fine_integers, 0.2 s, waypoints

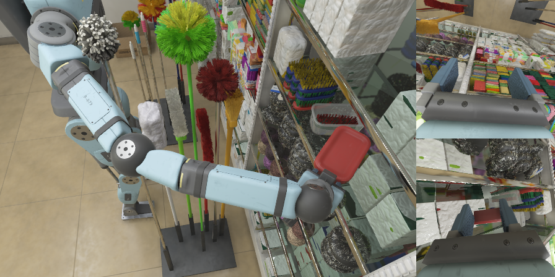R 709 -745 1318, 58 52 -63, -66 75 0, 49. L 504 -85 1627, 0 0 -100, 0 100 0, 94. Camera 366 -1038 1973, 10 59 -80, 99 -17 0
70900,-74525,131790,-8066,21355,3895,4897,50350,-8543,162730,-18,31413,-12,9400

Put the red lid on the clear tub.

71387,-71927,133040,-6793,21519,3629,4328,50314,-8567,162754,-20,31411,-13,9400
